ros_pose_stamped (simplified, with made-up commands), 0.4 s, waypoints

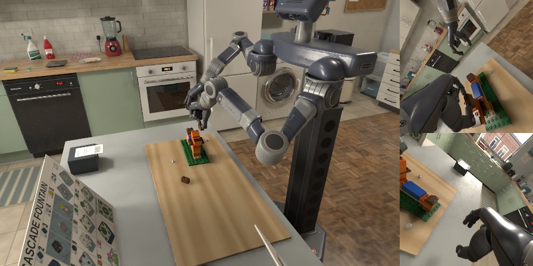R 402 -300 132, 0 0 -100, 100 -8 0, 51, tips 15 14 124, 24 80 126, 6 79 125, -10 40 66, -21 39 59. L 462 -41 162, 20 1 -98, -5 100 0, 16, tips 18 -25 107, 18 -66 109, 7 -44 63, -10 -42 56, -22 -42 51. Base. Camera 767 972 699, -25 -84 -47, -95 30 -3
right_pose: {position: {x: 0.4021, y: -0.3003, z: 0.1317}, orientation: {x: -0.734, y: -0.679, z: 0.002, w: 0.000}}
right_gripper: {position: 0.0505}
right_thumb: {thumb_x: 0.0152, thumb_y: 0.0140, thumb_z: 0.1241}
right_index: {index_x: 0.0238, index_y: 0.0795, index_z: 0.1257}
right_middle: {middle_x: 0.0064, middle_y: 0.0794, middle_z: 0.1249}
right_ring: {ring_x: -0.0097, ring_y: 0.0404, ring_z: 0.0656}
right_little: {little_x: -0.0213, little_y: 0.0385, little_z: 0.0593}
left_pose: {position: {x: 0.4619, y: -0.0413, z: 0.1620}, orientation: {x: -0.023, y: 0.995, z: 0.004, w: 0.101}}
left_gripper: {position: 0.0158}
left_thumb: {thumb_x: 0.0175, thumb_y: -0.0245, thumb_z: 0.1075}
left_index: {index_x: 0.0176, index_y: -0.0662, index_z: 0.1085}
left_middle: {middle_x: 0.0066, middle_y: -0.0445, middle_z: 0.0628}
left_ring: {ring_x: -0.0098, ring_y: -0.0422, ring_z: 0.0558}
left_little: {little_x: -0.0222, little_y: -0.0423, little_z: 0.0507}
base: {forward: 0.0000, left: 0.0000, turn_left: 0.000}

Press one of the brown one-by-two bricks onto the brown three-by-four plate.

right_pose: {position: {x: 0.4025, y: -0.3009, z: 0.1316}, orientation: {x: -0.734, y: -0.679, z: 0.002, w: 0.000}}
right_gripper: {position: 0.0499}
right_thumb: {thumb_x: 0.0153, thumb_y: 0.0135, thumb_z: 0.1241}
right_index: {index_x: 0.0239, index_y: 0.0799, index_z: 0.1257}
right_middle: {middle_x: 0.0063, middle_y: 0.0795, middle_z: 0.1248}
right_ring: {ring_x: -0.0097, ring_y: 0.0404, ring_z: 0.0652}
right_little: {little_x: -0.0208, little_y: 0.0386, little_z: 0.0591}
left_pose: {position: {x: 0.4605, y: -0.0421, z: 0.1235}, orientation: {x: 0.045, y: 0.994, z: -0.004, w: 0.099}}
left_gripper: {position: 0.0008}
left_thumb: {thumb_x: 0.0178, thumb_y: -0.0345, thumb_z: 0.1031}
left_index: {index_x: 0.0195, index_y: -0.0543, index_z: 0.1033}
left_middle: {middle_x: 0.0066, middle_y: -0.0440, middle_z: 0.0635}
left_ring: {ring_x: -0.0098, ring_y: -0.0424, ring_z: 0.0557}
left_little: {little_x: -0.0218, little_y: -0.0419, little_z: 0.0510}
base: {forward: 0.0003, left: -0.0004, turn_left: 0.000}
